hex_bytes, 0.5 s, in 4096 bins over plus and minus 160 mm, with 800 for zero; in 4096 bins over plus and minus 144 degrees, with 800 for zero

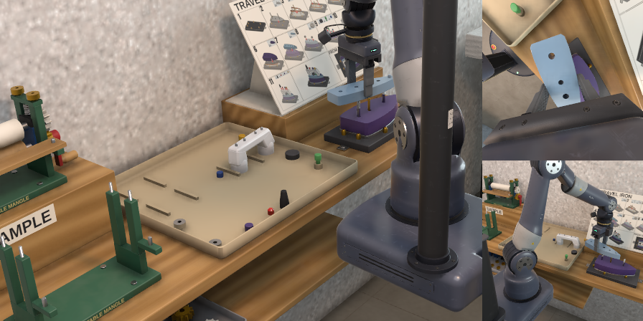R 231 703 1807, 0 100 0, -47 0 88, 57. Base. Camera 850, -3 44 90, 100 8 0

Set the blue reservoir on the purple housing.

56E98278080180071F8E7800800800
